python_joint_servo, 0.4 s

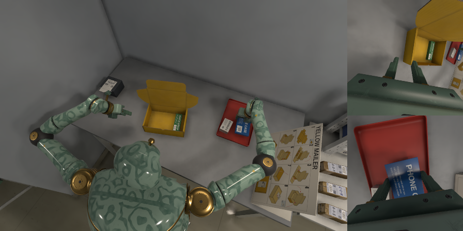R joints 115 59 -96 70 -120 93 -8, 657 -479 56, 23 -4 -97, -16 -99 1, 79. L joints 125 66 -88 122 -102 81 34, 530 208 167, 33 -42 -85, -8 -90 42, 35. Torso joints 145. Base. Camera 57 -181 1029, 50 12 -86, 17 -98 -4
right.servo_j([2.003, 1.033, -1.669, 1.221, -2.090, 1.626, -0.131])
right.gripper.move(0.079)
left.servo_j([2.176, 1.158, -1.532, 2.122, -1.773, 1.414, 0.590])
left.gripper.move(0.035)
torso.move(0.145)
base.move(0.000, 0.000, 0.000)

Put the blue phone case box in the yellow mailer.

right.servo_j([2.161, 1.015, -1.685, 1.261, -2.162, 1.824, -0.084])
right.gripper.move(0.077)
